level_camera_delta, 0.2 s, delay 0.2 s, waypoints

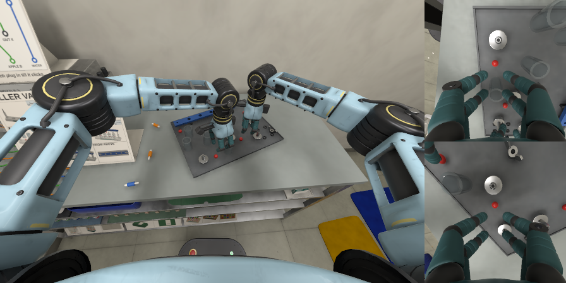R 151 455 426, 0 100 0, 17 0 99, 24, tips 19 -20 131, 19 20 131, -19 20 131, -19 -20 131. L 31 455 342, 0 100 0, -42 0 91, 24, tips 19 20 131, 19 -20 131, -19 -20 131, -19 20 131. Base. Head 0 52. Camera 552, 0 79 61, 100 0 0

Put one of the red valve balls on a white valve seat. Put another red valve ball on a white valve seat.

R501542499500500500499t500501500i500500500m500500500r500500500 L499540500509496482499t500499500i500500500m500500500r500500500 B500500499
